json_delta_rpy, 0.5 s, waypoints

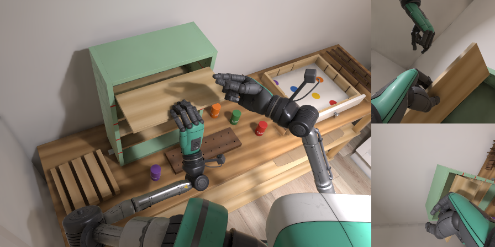R 399 262 597, -26 94 21, 83 32 -45, 9, tips 16 29 125, 15 64 125, 6 43 74, -10 40 66, -22 39 59. L 406 346 438, 68 72 14, -4 23 -97, 7, tips 16 -36 125, 22 -58 126, 4 -57 125, -12 -53 121, -28 -54 109. Base. Camera -130 236 1126, 57 10 -81, 30 -95 10

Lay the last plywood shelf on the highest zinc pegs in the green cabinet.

{"right": {"position": {"x": -0.1, "y": -0.1, "z": 0.1}, "thumb": {"thumb_x": 0.0, "thumb_y": 0.4, "thumb_z": -0.8}, "index": {"index_x": -0.1, "index_y": -0.5, "index_z": -0.1}, "middle": {"middle_x": -0.1, "middle_y": 0.1, "middle_z": 0.2}, "ring": {"ring_x": 0.0, "ring_y": 0.0, "ring_z": 0.2}, "little": {"little_x": 0.3, "little_y": 0.0, "little_z": 0.0}}, "left": {"position": {"x": 67.4, "y": 68.6, "z": -2.8}, "rotation": {"roll": 0.2, "pitch": -0.2, "yaw": 0.1}, "grip": 0.00, "thumb": {"thumb_x": -2.8, "thumb_y": -22.2, "thumb_z": -8.2}, "index": {"index_x": -1.3, "index_y": 13.7, "index_z": -4.9}, "middle": {"middle_x": 0.1, "middle_y": 2.9, "middle_z": -1.2}, "ring": {"ring_x": 0.8, "ring_y": 6.1, "ring_z": -2.9}, "little": {"little_x": 0.1, "little_y": 0.8, "little_z": -0.1}}, "base": {"forward": 0.0, "left": -0.1, "turn_left": 0.0}}
